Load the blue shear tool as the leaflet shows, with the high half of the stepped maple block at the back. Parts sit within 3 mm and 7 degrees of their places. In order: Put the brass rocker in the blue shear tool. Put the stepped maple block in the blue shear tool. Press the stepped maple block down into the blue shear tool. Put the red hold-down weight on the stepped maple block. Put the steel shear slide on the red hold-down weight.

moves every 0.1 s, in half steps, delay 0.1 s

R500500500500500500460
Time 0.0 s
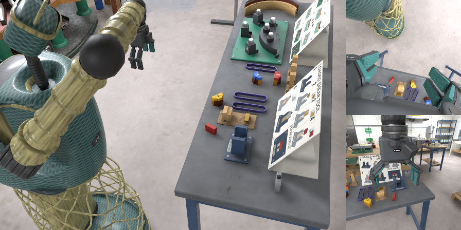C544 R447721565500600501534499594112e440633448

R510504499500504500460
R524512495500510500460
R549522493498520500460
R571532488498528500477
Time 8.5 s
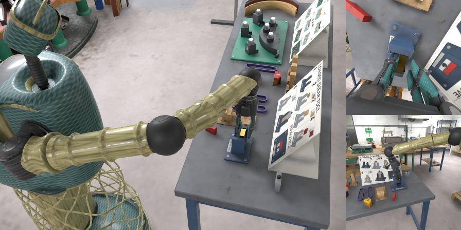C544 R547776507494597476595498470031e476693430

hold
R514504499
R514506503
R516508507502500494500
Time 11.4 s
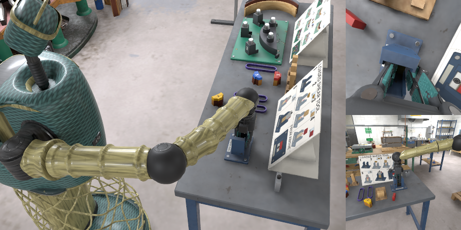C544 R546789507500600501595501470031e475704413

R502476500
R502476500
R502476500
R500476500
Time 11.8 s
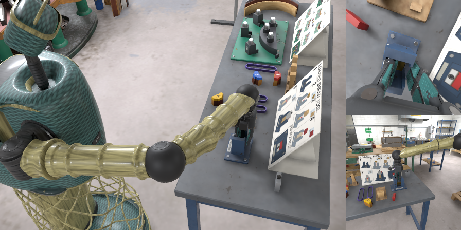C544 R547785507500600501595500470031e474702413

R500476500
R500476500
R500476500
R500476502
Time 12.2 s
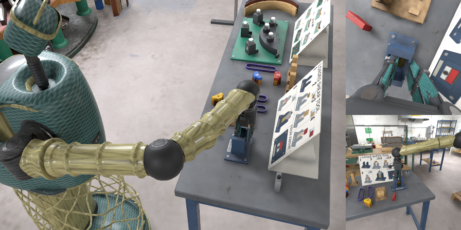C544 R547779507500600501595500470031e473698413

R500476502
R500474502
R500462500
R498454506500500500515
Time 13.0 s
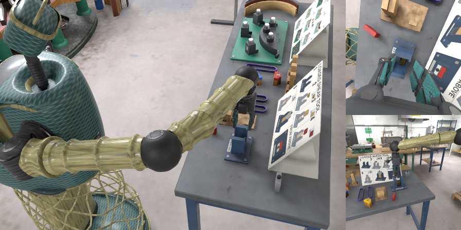C544 R545767513500600501595500470046e473692418

R470510604
R470512604
R470512602
R472516600
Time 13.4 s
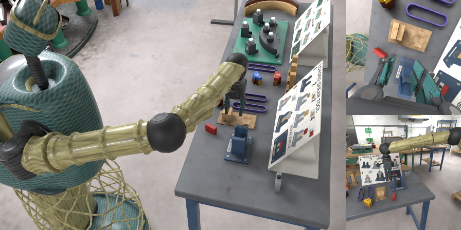C544 R538769539500600500595500469046e477693439

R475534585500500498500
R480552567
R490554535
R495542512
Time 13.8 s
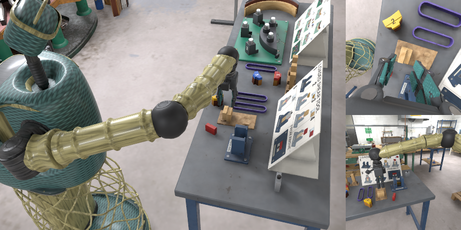C544 R533777555500600500595500469046e478698451

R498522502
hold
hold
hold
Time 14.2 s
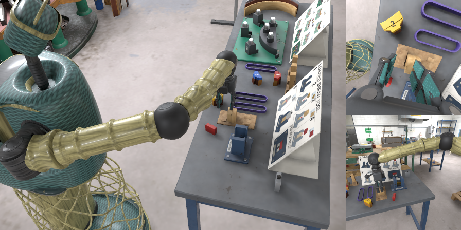C544 R533781556500600500595500469046e479699451

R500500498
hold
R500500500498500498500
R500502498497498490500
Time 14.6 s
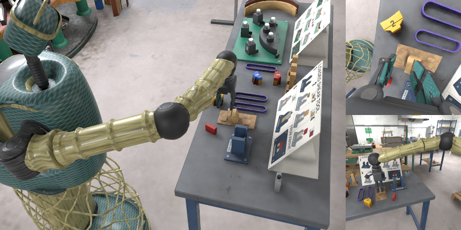C544 R533781556500600500595500469046e479699451

R502504494495496480500
R503504490492494469500
R503504490488492465500
R502504492490494469500
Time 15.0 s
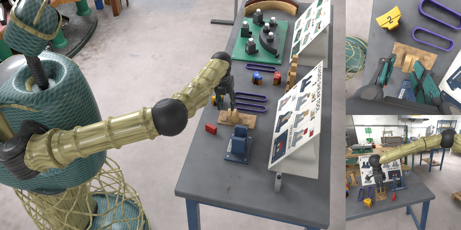C544 R534783554518598495595482473046e476691452

R502504496493496478500e487464511
hold
hold
R500500498500500500500
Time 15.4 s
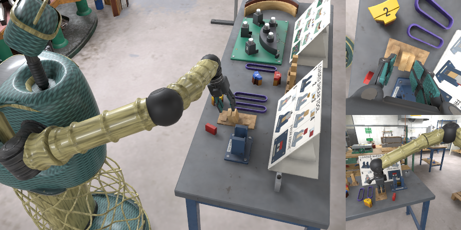C544 R534783554531595492592468476046e475687453

hold
R500502500
R502510500
R506520498
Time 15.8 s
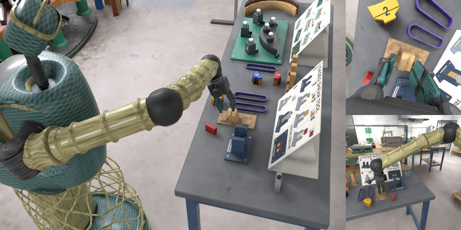C544 R534784554531595492592468476046e475687453

R508524498500498500500
R508522498
R506518498
R506516500
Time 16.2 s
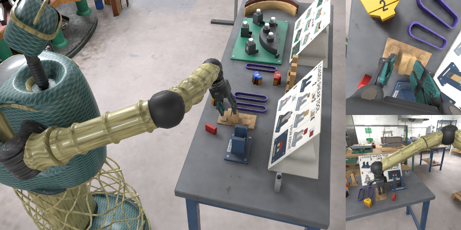C544 R536789553531595492592468477046e476690454

R502510500
hold
hold
R500502500500500500460
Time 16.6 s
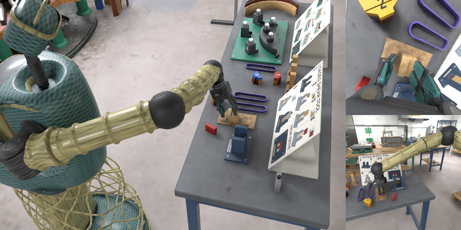C544 R536790553531595492592468477046e476691454

R500502500500500502460
R500502500500500502460
R500504500500500502479
hold
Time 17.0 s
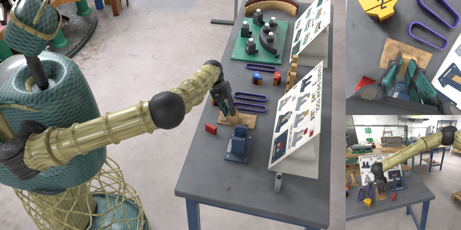C544 R536790553531595492592468477018e476691454

hold
R500484500
R500466500500504500500
R500450500502522500500
R498444500504542502500
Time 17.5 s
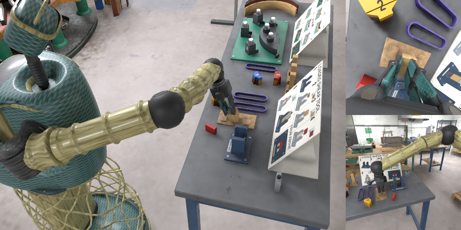C544 R536787553530595492592469476018e476689453

R500442500506558502500
R500442500506568502500
R498442500506572504500
R498444498506572504500
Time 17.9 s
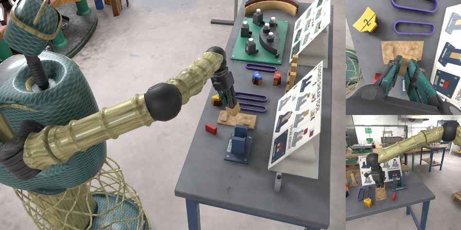C544 R536775553524596485576472441018e474684457

R500448492506574502500
R501454486508574502500
R503462480508572504500e492484502
R506468472506572504500
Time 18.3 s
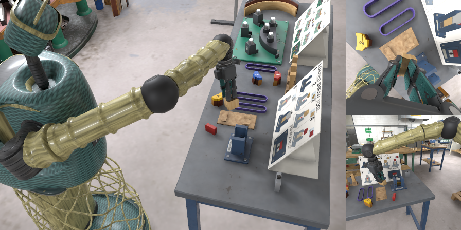C544 R536764551511597481534478408018e472680460

R506476466506574504500
R506482460506572502500
R509488452506572498500
R509494448506574496500
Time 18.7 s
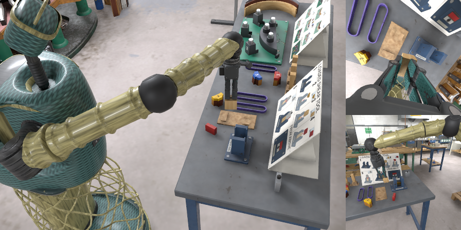C544 R537758544498599483482483403018e471677457

R509498444504574494500
R511498443504572492500
R513498443502572492500
R511498445504572492500
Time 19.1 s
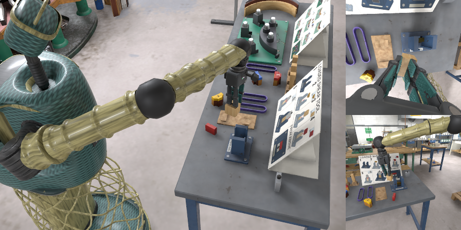C544 R540758531494599490428489431018e468671445

R511500445504574492500
R511498443502574492500
R511498443502572492500
R511498445502572492500
